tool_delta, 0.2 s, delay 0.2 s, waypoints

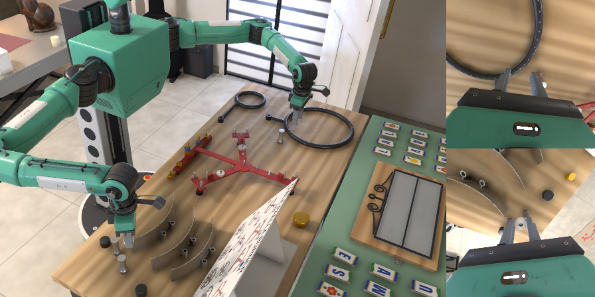R -228 882 714, -1 100 0, 15 0 -99, 27. L 326 915 1362, 0 100 0, -48 0 -88, 44. Base. Camera 1006, 2 62 78, 100 -3 0

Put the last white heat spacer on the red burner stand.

R586447498501501504473 L500499500500499500500 B500500500
